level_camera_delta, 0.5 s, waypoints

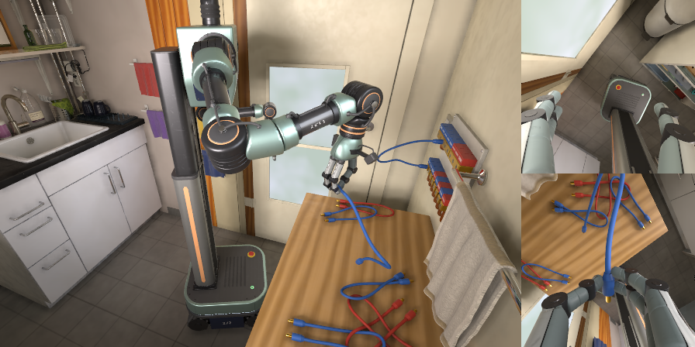R 202 392 596, -9 100 0, -82 -8 -57, 10, tips 0 -14 144, 12 12 146, -12 14 146. L 39 630 1302, 0 100 0, 30 0 -96, 126, tips 0 75 145, 12 -74 147, -12 -74 147. Base. Camera 1523, -1 51 86, 100 2 0

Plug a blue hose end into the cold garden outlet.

R500500500500500500490t500532480i500473486m500472486 L500500500500499500500 B500500499
